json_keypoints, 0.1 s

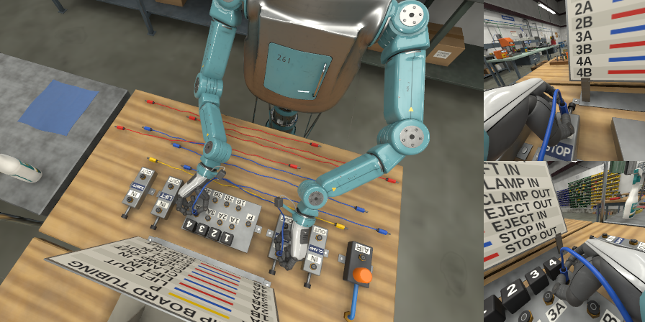R 653 -164 56, 66 37 -65, 49 -87 1, 6, tips 19 32 106, 18 60 108, 6 46 62. L 681 120 50, 41 -41 -82, -82 -56 -12, 4, tips 16 -33 106, 19 -60 108, 6 -46 62. Base. Camera 746 30 806, -39 -14 -91, -33 94 0
{"right": {"points": [573.6, -208.3, 134.3, 646.6, -152.7, 55.9, 659.4, -175.2, 56.2], "thumb": [19.4, 32.2, 106.1], "index": [18.1, 60.5, 108.4], "middle": [6.3, 45.6, 62.1]}, "left": {"points": [632.8, 169.3, 147.6, 671.5, 113.0, 48.2, 691.4, 126.6, 51.2], "thumb": [16.1, -33.5, 105.8], "index": [19.1, -60.0, 108.2], "middle": [6.4, -45.5, 62.0]}, "base": [0.0, 0.0, 0.000]}

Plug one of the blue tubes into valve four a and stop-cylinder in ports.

{"right": {"points": [576.5, -204.5, 148.7, 646.5, -146.5, 68.8, 662.3, -174.1, 68.9], "thumb": [18.4, 27.2, 106.1], "index": [17.1, 66.5, 107.4], "middle": [6.3, 44.6, 66.1]}, "left": {"points": [632.4, 176.1, 159.8, 668.1, 106.1, 67.7, 694.2, 124.1, 69.6], "thumb": [16.1, -26.5, 105.8], "index": [17.1, -67.0, 107.2], "middle": [6.4, -44.5, 66.0]}, "base": [0.0, -0.2, 0.000]}
